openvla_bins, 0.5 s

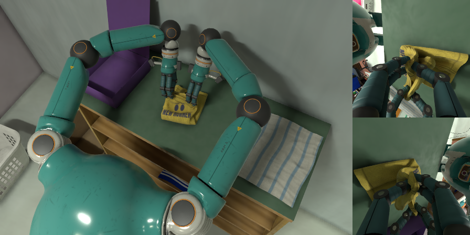R 62 -65 1027, -21 82 54, -36 44 -82, 0, tips 0 -6 143, 12 10 146, -12 7 145. L -24 -90 1050, -2 87 49, 36 -45 82, 0, tips 0 7 143, 12 -10 145, -12 -10 145. Base. Camera 1758, -6 -55 -83

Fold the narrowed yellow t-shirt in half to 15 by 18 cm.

131 128 140 120 125 130 0 128 128 128 128 128 128 128 128 128 131 129 139 120 125 130 0 128 128 128 128 128 128 128 128 128 128 128 128
